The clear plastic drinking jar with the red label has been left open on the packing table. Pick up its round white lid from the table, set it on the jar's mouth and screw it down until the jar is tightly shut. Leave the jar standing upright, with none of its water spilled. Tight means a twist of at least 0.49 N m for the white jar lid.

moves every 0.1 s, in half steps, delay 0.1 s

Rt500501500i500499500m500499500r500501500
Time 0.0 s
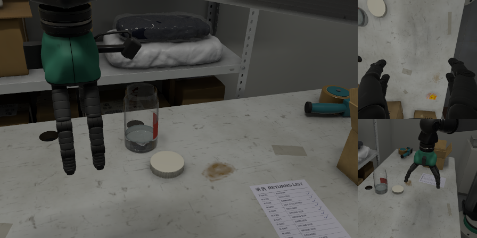C531 R468572353500600500534500406126t518426647i518574647m482574647r482426647e491510343

R503500505500502500500t500509500i500491500m500491500r500509500
R507500514500506500500t500512500i500488500m500488500r500512500
R515500529500512500500t500511500i500489500m500489500r500511500
R525500546500520500500t500507500i500499500m500499500r500501500
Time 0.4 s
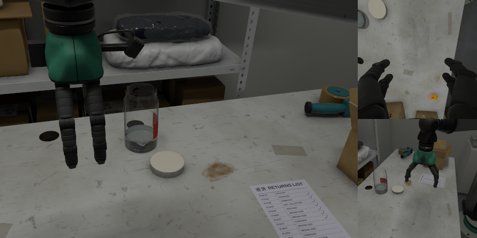C531 R469572356500600500531500405111t518436647i518564647m482564647r482436647e491510344

R535500570500528500500t500504502i500490502m500490502r500510502
R544500589500536500500t500497500i500497500m500497500r500503500
R550500599500540500500t500499499i500498499m500498499r500502499
R552500599500540500500t500501498i500501498m500501498r500499498
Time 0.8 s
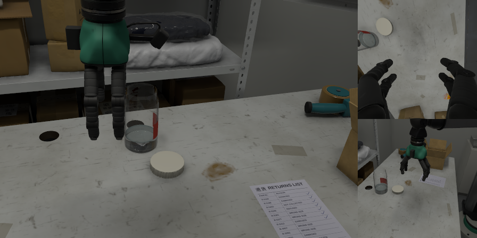C531 R479572375500600500504500400103t518439647i518557648m482557648r482443648e500510362

R552500599500540500500t500506500i500493500m500493500r500507500
R552500599500542500500t500517501i500475500m500475500r500525500
R551500601500542500500t500501500i500501500m500501500r500499500
R551500601501540498500t500496499
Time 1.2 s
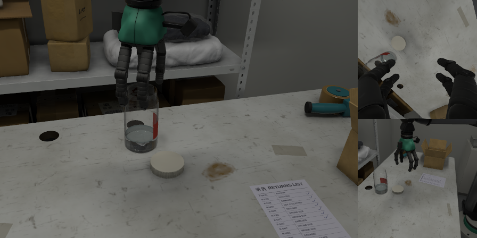C531 R491572397500600499472499404077t518450648i518544648m482544648r482456648e511510382

R544500589502536499500
R536500572502530501500
R526500550500520500500t500499500
R516500531500512500500
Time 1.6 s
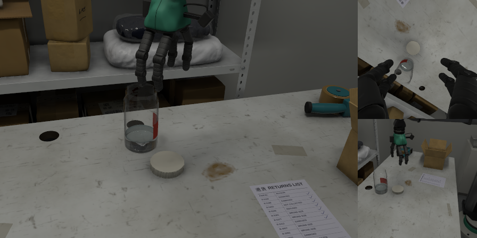C531 R498572412500600500452500412099t518442646i518557647m482557647r482443647e517510395

R508500515500506500500
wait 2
R500500500
R500502500
R500510500e498510499
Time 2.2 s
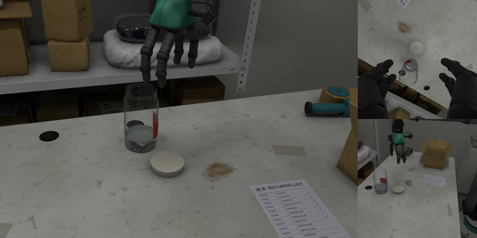C531 R500572415500600500449500414100t518442647i518558647m482558647r482442647e519510399

R500522500e498522499
R500532500e498532499
R500540500e498538499
R500548500e498542499
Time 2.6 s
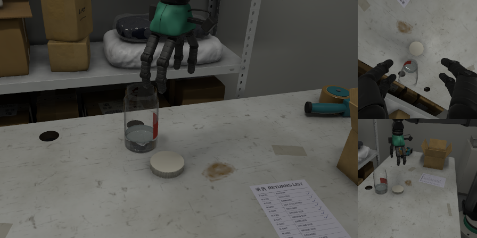C531 R500577415500600500449500414100t518442647i518558647m482558647r482442647e519517399

R500558500e498544499
R500556500e498544499
R500558500e498542499
R500556500e498542499
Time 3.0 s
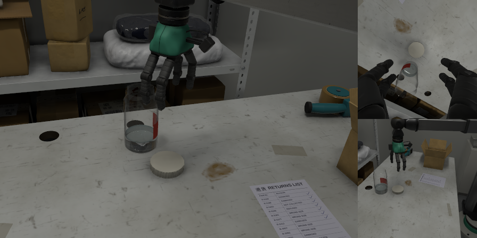C531 R500586415500600500449500414100t518442647i518558647m482558647r482442647e519524399

R500556500e498542499
R500558500e498544499
R500558500e498544499
R500556500e498542499
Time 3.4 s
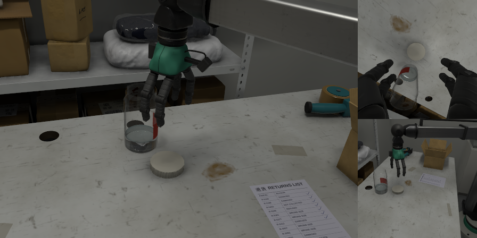C531 R500596415500600500449500414100t518442647i518558647m482558647r482442647e519534399

R500556500e498542499
R500558500e498542499
R500556500e498544499
R499556502e498544499
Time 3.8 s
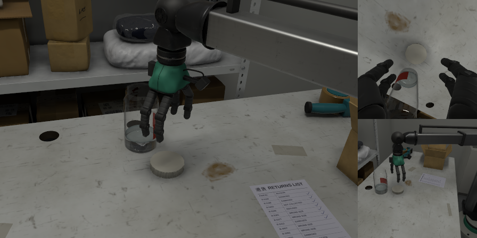C531 R500606415500600500449500414100t518442647i518558647m482558647r482442647e519544399

R499558502e498542499
R500556500e498544499
R500554500e499542498
R500554500e499542498
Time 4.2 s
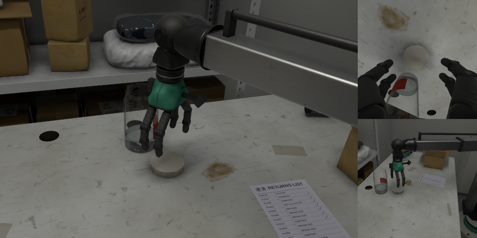C531 R500616415500600500449500414100t518442647i518558647m482558647r482442647e519554399

R500548500e499542498
R500538500e499538498
R500524500e499524498
R500510500e499510498
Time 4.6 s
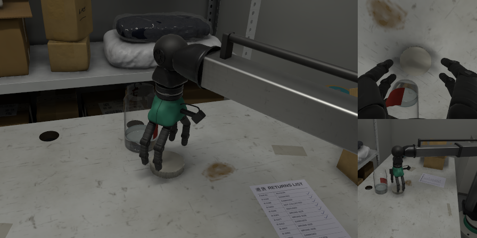C531 R500626415500600500449500414100t518442647i518558647m482558647r482442647e519565399

hold
hold
R506498502t500504500i500498500m500498500r500502500
R512500501t500505500i500496500m500496500r500504500
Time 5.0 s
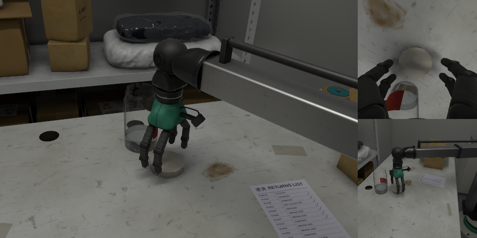C531 R500627415500600500449500414100t518442647i518558647m482558647r482442647e518565399

Rt500510501i500488501m500488501r500512501
Rt500502500i500497500m500497500r500503500
Rt500506500i500490500m500490500r500510500
Rt500496499i500505499m500505499r500495499
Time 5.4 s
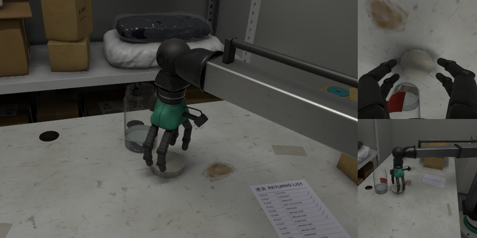C531 R501627416500600500449500414085t518449647i518550647m482550647r482450647e520565399

Rt500496500
R502510501e500510500
R502526501i500503500m500503500r500497500e501526498
R500536500e498536499
R500532500e498532499
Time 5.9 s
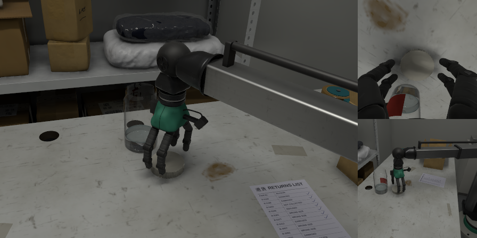C531 R502630416500600500449500414094t518445647i518555646m482555646r482445646e520570399

R500518500e498518499
hold
hold
Rt500504500i500498500m500498500r500502500
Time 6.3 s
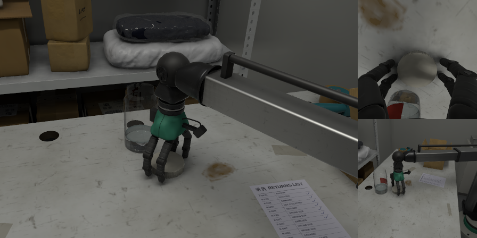C531 R502634416500600500449500414094t518445647i518555647m482555647r482445647e520572399

Rt500507500i500495500m500495500r500505500
hold
Rt500503500i500495500m500495500r500505500
Ri500495500m500495500r500505500
Ri500495500m500495500r500505500
Rt500501500i500495500m500495500r500505500
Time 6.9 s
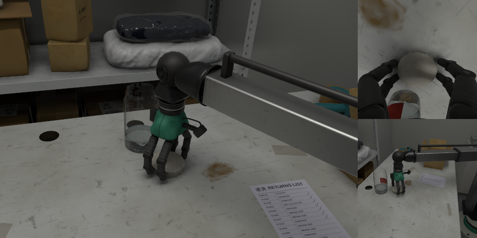C531 R502634416500600500449500414079t518451647i518547647m482547647r482453647e520572399

Rt500503500i500495500m500495500r500505500
Rt500504500i500495500m500495500r500505500
Ri500495500m500500501r500501500
Rt500503500i500501500m500501500
Rt500501500i500497500m500497500r500503500
Rt500513499i500480497m500479497r500521498
Rt500524496i500462491m500463492r500537492
Rt500530493i500456486m500456487r500546487
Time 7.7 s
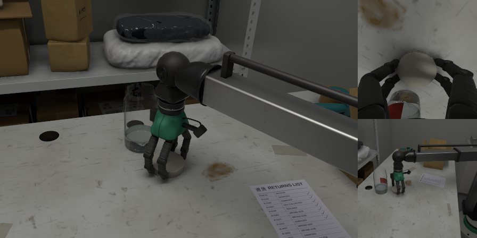C531 R502634416500600500449500414068t519457647i518541646m482542646r482456646e520572399

Ri500457487m500458488
Rm500458488
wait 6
R500492500e498492499
R500480500e498480499
R500468500e498468499
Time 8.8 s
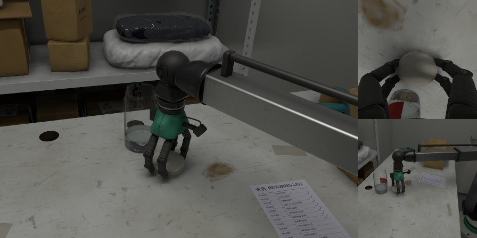C531 R501632416500600500449500414068t519458646i518541646m482542646r482456646e520571399

R500458500e498462499
R500448500e498456499
R500442500e498456499
R500442500e498456499
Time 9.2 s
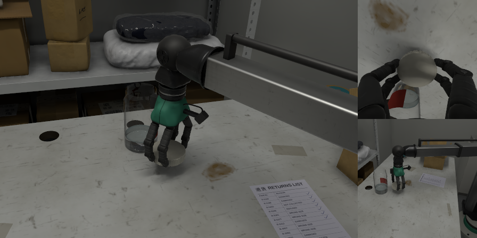C531 R501622416500600500449500414068t519458646i518541646m482542646r482456646e520561399

R500444500e498458499
R500442500e498458499
R500444500e498458499
R500442500e498456499
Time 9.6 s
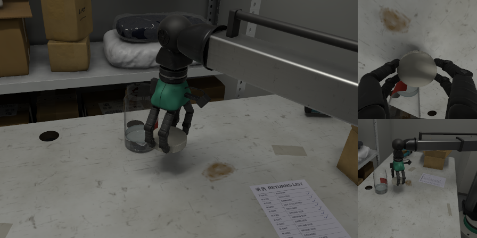C531 R501612416500600500449500414068t519458646i518541646m482542646r482456646e520551399

R500444500e498458499
R500444500e498458499
R500444500e500456500
R500442500e500456500
